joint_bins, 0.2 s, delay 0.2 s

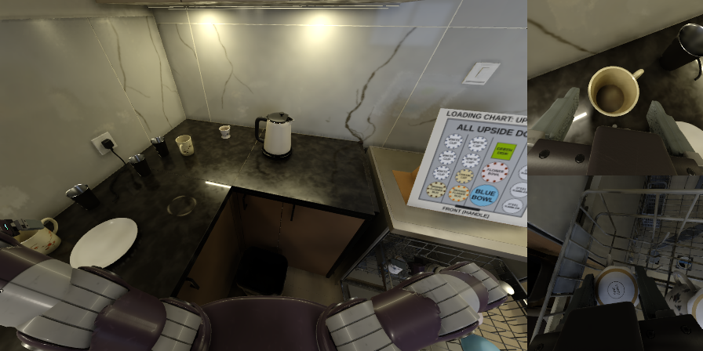R joints 73 78 18 46 -127 -55 63, 344 -622 632, 62 22 -75, 15 -98 -16, 53. L joints 76 39 -2 79 -141 -37 118, 286 748 977, 49 41 -77, 64 -77 0, 94. Torso joints 586. Base. Head 0 43. Camera 24 0 1467, 73 0 -68, 0 -100 0

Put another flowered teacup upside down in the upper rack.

128 131 127 126 128 128 128 118 128 128 128 128 128 128 128 255 128 128 128 128 128 128
